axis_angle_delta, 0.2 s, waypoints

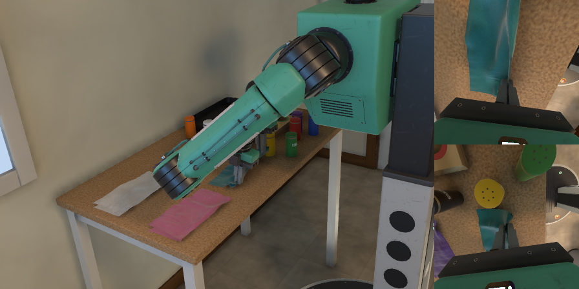R 411 -84 64, 0 0 -100, -100 0 0, 7. L 405 73 18, 14 1 -99, -99 -1 -14, 2. Base. Camera -359 1152 779, 56 -71 -43, -81 -58 -8

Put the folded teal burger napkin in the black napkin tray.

right position: 0.4 0.1 0.6; rotation: 0.05 -1.00 0.01 1.1; gripper: 0.4
left position: 0.4 0.3 2.5; rotation: -0.42 0.88 -0.22 0.3; gripper: 0.0
base: 0.0 -0.1 0.0
